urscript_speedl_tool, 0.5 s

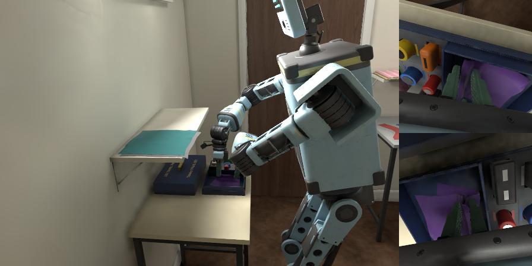R 44 708 1301, -8 99 -15, 17 16 97, 15. L 131 710 1281, -25 94 22, -22 16 -96, 20. Base. Camera 751, -3 35 94, 100 8 0

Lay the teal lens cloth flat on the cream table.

speedl(in_tool([-0.002, -0.012, -0.051, -0.09, 0.06, -0.01]), a=5) # right
rq_move(221) # right
speedl(in_tool([-0.011, -0.006, -0.053, 0.05, -0.06, 0.01]), a=5) # left
rq_move(208) # left
set_base([0.000, 0.000, 0.000])
